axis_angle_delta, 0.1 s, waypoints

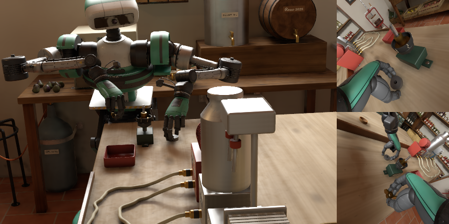R 442 49 73, -1 0 -100, 68 73 -1, 13, tips 15 28 124, 24 58 126, 7 56 125, -10 43 56, -22 42 51. L 531 269 20, 0 0 -100, -94 35 0, 44, tips 15 -17 125, 24 -76 125, 6 -76 125, -10 -41 59, -22 -40 54. Base. Camera 2283 372 640, -95 -6 -29, -6 100 -4

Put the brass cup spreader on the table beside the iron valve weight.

right position: 0.0 0.0 0.0; rotation: -0.66 0.02 0.75 0.3; gripper: 0.0; thumb: 0.2 0.8 -0.2; index: -0.1 -0.6 -0.2; middle: 0.0 0.0 0.0; ring: 0.0 0.0 0.0; little: 0.1 -0.1 0.1
left position: 0.0 0.0 2.6; rotation: 0.82 -0.56 -0.08 0.2; gripper: 4.4; thumb: 0.0 -0.1 0.0; index: 0.0 -0.1 0.0; middle: 0.0 0.1 0.0; ring: 0.0 0.1 0.4; little: 0.0 0.0 0.3
base: 0.0 0.0 0.0
